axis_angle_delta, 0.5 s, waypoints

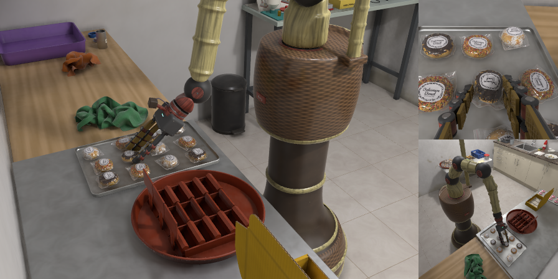R 712 109 31, 68 -19 -70, -11 -98 16, 46. Base. Camera 980 1226 778, -36 -77 -53, -91 43 -1

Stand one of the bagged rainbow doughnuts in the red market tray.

position: -0.2 2.0 4.4; rotation: -0.02 0.02 1.00 1.7; gripper: 4.5
base: 0.0 0.0 0.0
